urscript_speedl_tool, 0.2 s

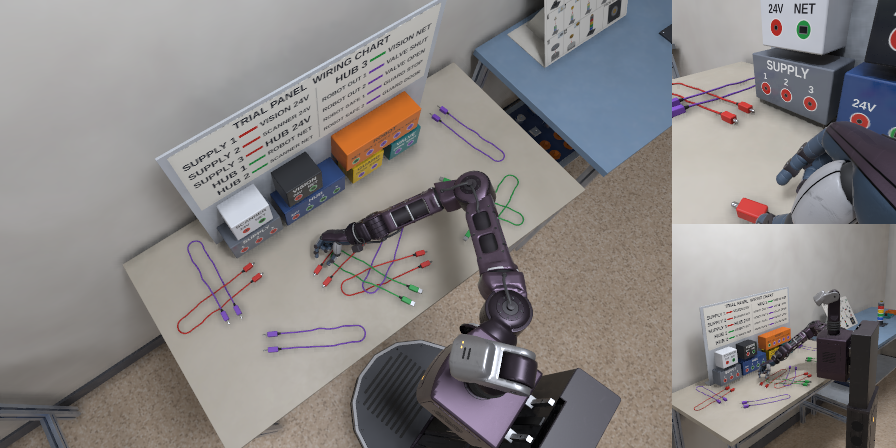R -49 1277 423, -35 77 -54, -83 0 55, 16, tips 12 19 105, 13 59 105, 5 36 62, -8 34 55, -18 33 50. Base. Camera 1322, -1 92 38, 100 1 0

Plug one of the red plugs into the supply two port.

speedl(in_tool([-0.007, 0.002, 0.102, -0.05, 0.07, 0.01]), a=5)
rq_move(203)
set_thumb([0.000, 0.000, 0.000])
set_index([0.000, 0.000, 0.000])
set_middle([0.000, 0.000, 0.000])
set_ring([0.000, 0.000, 0.000])
set_little([0.000, 0.000, 0.000])
set_base([0.000, 0.000, 0.00])
